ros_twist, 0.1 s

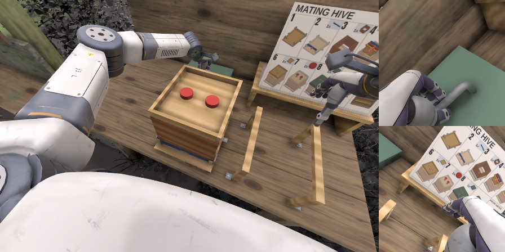R 487 -238 262, 0 0 -100, 100 -10 0, 96, tips 15 -12 123, 21 106 124, 4 106 125, -12 107 122, -28 104 102. L 762 152 90, 5 -1 -100, -96 28 -5, 4, tips 15 -37 125, 21 -59 126, 4 -54 126, -13 -54 123, -28 -56 109. Base. Head 19 57. Camera 116 22 572, 52 17 -84, 32 -95 0

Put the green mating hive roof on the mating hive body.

right_twist: {linear: {x: 0.007, y: -0.025, z: 0.005}, angular: {x: 0.00, y: 0.00, z: 0.00}}
right_gripper: {position: 0.096}
right_thumb: {thumb_x: 0.000, thumb_y: 0.000, thumb_z: 0.000}
right_index: {index_x: 0.000, index_y: 0.000, index_z: 0.000}
right_middle: {middle_x: 0.000, middle_y: 0.000, middle_z: 0.000}
right_ring: {ring_x: 0.000, ring_y: 0.000, ring_z: 0.000}
right_little: {little_x: 0.000, little_y: 0.000, little_z: 0.000}
left_twist: {linear: {x: 0.000, y: 0.000, z: 0.000}, angular: {x: 0.00, y: 0.00, z: 0.00}}
left_gripper: {position: 0.000}
left_thumb: {thumb_x: 0.011, thumb_y: -0.064, thumb_z: -0.036}
left_index: {index_x: 0.000, index_y: 0.039, index_z: -0.020}
left_middle: {middle_x: 0.000, middle_y: 0.009, middle_z: -0.007}
left_ring: {ring_x: 0.000, ring_y: 0.009, ring_z: -0.011}
left_little: {little_x: 0.000, little_y: 0.000, little_z: 0.000}
cmd_vel: {linear: {x: 0.000, y: 0.000}, angular: {z: 0.00}}
head: {pan: 0.00, tilt: 0.00}
